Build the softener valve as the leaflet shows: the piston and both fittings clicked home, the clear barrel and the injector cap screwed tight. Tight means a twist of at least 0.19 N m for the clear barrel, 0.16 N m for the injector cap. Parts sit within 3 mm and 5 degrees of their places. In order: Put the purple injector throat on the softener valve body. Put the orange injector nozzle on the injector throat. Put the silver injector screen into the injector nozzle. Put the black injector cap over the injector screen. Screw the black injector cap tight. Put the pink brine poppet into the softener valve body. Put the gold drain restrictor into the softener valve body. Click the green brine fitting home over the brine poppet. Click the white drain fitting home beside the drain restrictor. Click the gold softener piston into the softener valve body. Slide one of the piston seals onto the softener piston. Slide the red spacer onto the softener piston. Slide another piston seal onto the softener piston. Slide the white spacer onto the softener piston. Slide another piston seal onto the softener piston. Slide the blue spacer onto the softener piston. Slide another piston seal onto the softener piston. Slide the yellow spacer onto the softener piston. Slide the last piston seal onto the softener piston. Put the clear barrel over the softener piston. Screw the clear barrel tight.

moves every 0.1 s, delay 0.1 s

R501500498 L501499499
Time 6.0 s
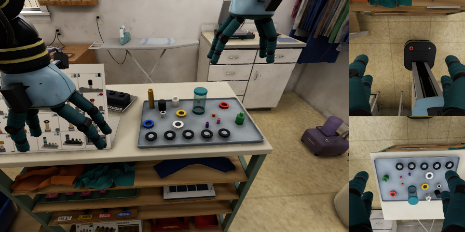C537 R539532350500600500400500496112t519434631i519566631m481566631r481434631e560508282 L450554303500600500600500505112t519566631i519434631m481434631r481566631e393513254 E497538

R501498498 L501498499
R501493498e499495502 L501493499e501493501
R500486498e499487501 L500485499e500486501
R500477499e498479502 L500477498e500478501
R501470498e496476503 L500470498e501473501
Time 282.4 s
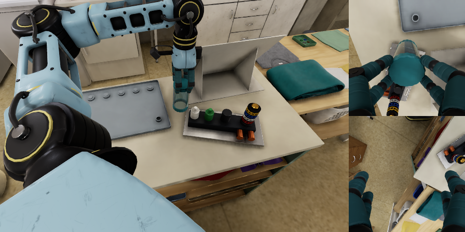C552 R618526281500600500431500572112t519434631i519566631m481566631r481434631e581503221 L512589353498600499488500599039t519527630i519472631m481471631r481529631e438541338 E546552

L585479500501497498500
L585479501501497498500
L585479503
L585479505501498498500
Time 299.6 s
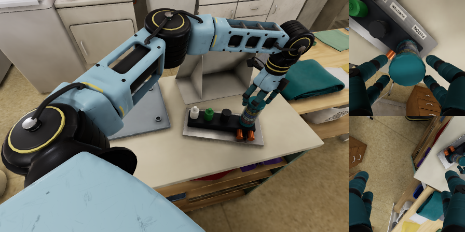C552 R618526281500600500431500572112t519434631i519566631m481566631r481434631e581503221 L570606347500600500571500570056t519536630i519464631m481463631r481536631e494544334 E546552

L499499499500424500500
L499499499500425500500
L499499499500425500500
L499499499500425500500
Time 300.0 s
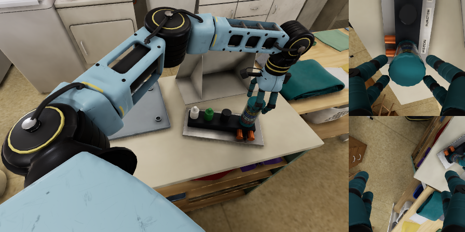C552 R618526281500600500431500572112t519434631i519566631m481566631r481434631e581503221 L570606347500600500492500600056t519536630i519464631m481463631r481536631e495544334 E546552

L499499499500424500500e504494497
L499500499500424500500
L499499499500428500500t500494500i500506500m500506500r500494500
L499499499500449500500t500488500i500512500m500512500r500488500
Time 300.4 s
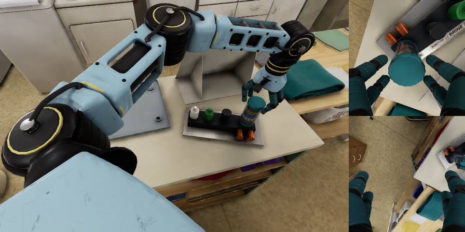C552 R618526281500600500431500572112t519434631i519566631m481566631r481434631e581503221 L570606347500600500419500559056t519536630i519464631m481464631r481536631e495541334 E546552

L499499499500472500500t500498500i500504500m500504500r500497500
Lt500492498i500515497m500515497r500486497
Lt500484496i500527492m500527492r500473492
Lt500477493i500535486m500536486r500464486
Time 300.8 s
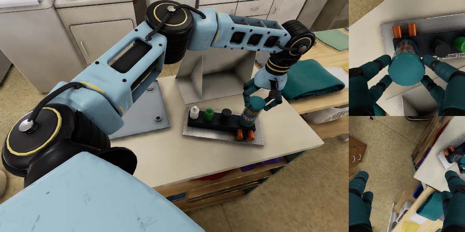C552 R618526281500600500431500572112t519434631i519566631m481566631r481434631e581503221 L570606347500600500404500528043t519529630i519470631m481470631r481530631e495541333 E546552

L498499499500504500500m500534487
L498500499500524500500
L498501499500547500500
L498501499500565500500t499480494
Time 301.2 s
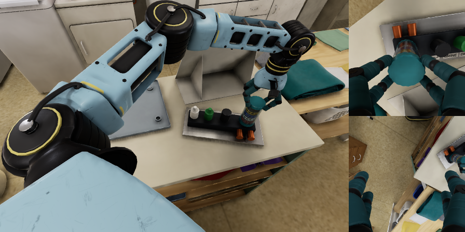C552 R618526281500600500431500572112t519434631i519566631m481566631r481434631e581503221 L570606347500600500408500540040t520528630i519471631m481471631r481528631e495541334 E546552

L498501499500573500500
L498501499500575500500
L498501499500575500500
L498501498500575500500
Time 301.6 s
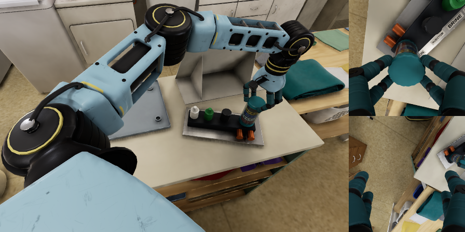C552 R618526281500600500431500572112t519434631i519566631m481566631r481434631e581503221 L570606347500600500467500594040t520528630i519471631m481471631r481529631e494543334 E546552

L498501498500575501500
L498501498500575501500
L498501498500576500500
L498501498500576500500
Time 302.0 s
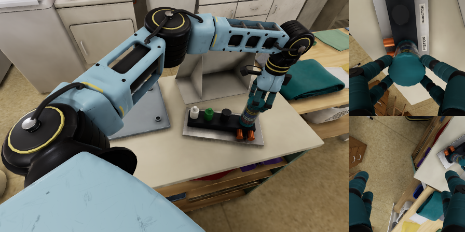C552 R618526281500600500431500572112t519434631i519566631m481566631r481434631e581503221 L570606347500600500550500587040t520528630i519471631m481471631r481529631e494544334 E546552

L498501499500576500500
L498501499500575500500
L498501499500575500500
L498501499500575500500e502502499
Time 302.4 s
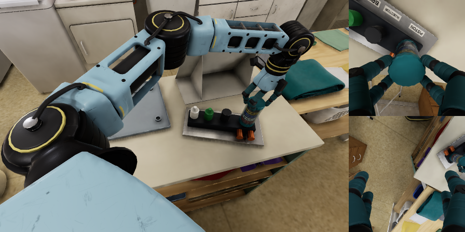C552 R618526281500600500431500572112t519434631i519566631m481566631r481434631e581503221 L570606347500600500598500518040t520528630i519471631m481471631r481529631e494546334 E546552

L498501499501575500500
L498501498501575500500
L498501499500576500500
L498501499500576500500
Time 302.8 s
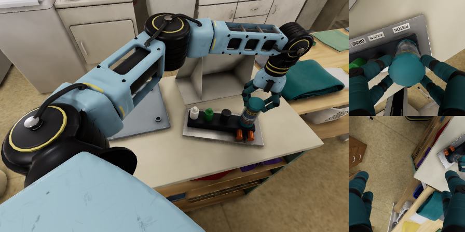C552 R618527281500600500431500572112t519434631i519566631m481566631r481434631e581502220 L570607347500600500578500437040t520528630i519471631m481471631r481529631e494547334 E546552

L498501499500576500500
L498501499500575500500
L498501499500575500500
L498501499500575500500
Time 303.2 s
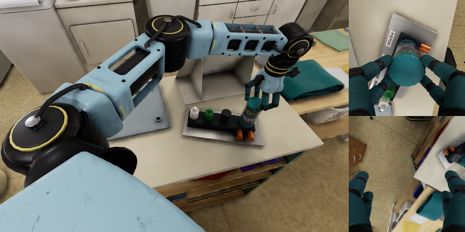C552 R618527281500600500431500572112t519434631i519566631m481566631r481434631e581502220 L570607347500600500503500400040t520528630i519471631m481471631r481529631e494548334 E546552

L498501499500575500500
L498501499500576500500
L498501499500572500500
L498501499500552500500
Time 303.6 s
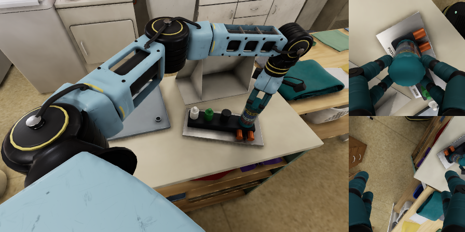C552 R618527281500600500431500572112t519434631i519566631m481566631r481434631e581502220 L570608347500600500426500433040t520528630i519471631m481471631r481529631e494548335 E546552

hold
hold
hold
hold
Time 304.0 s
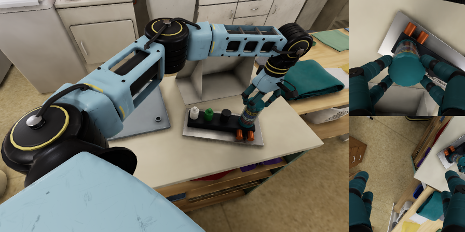C552 R618527281500600500431500572112t519434631i519566631m481566631r481434631e581502220 L570608347500600500407500463040t520528630i519471631m481471631r481528631e494549335 E546552

L498500499500500500500
hold
Lt499490498i501518495m501518495r501482495
Lt500499500i500499500m500500499r500499500
Lt500502500i500498500m500498500r500502500
Lt500504500i500497500m500496500r500504500
Lt500506500i500496500m500496500r500506500
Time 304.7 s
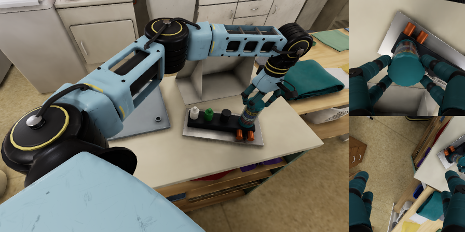C552 R618527281500600500431500572112t519434631i519566631m481566631r481434631e581502220 L570608347500600500407500463045t520529630i519468631m481468631r481530631e494549335 E546552

Lt499507501i500496500m500495500r500506500
L499500499t499504501i500496500m500497500r500504500
Li500498500
L499499499500487500500
